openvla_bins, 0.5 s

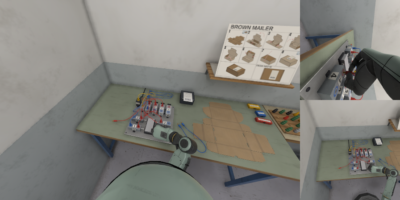R 65 202 752, 2 -8 100, -99 -15 1, 0, tips 23 41 129, 25 66 131, 8 54 76, -14 52 68. Base. Head 7 46. Camera 755, 0 -70 -72

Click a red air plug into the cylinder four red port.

128 131 127 128 128 128 1 128 135 125 129 121 123 128 128 128 128 128 129 128 128 128 128 128
